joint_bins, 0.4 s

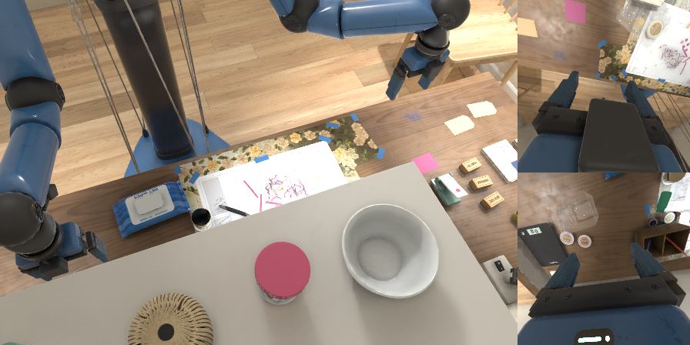R joints 3 29 86 0 -114 -3, 592 -238 290, 0 0 -100, 0 100 0, 94. L joints 49 28 86 2 -113 -46, 418 598 284, 3 -2 -100, 5 -100 2, 88. Torso joints 803. Camera 890 5 1016, -44 18 -88, 34 94 2

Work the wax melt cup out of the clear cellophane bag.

128 128 127 128 128 128 255 136 105 144 164 145 176 64 128
